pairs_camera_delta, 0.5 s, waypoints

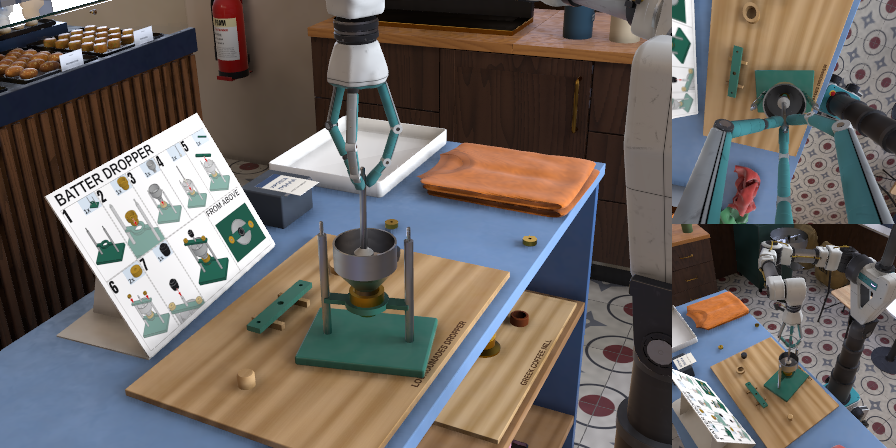R 37 -64 1213, 5 90 43, 72 27 -64, 5, tips 0 -7 199, 9 5 199, -8 4 199. Base. Camera 765, -5 -90 -43

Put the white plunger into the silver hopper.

position x=+1 y=+8 z=+4 rotation rx=-0.1 ry=+0.0 rz=+0.0 grip=-4 thumb thumb_x=+0 thumb_y=+10 thumb_z=-3 index index_x=-15 index_y=-9 index_z=-7 middle middle_x=+15 middle_y=-9 middle_z=-6 | base forward=+0 left=+0 turn_left=+0.0
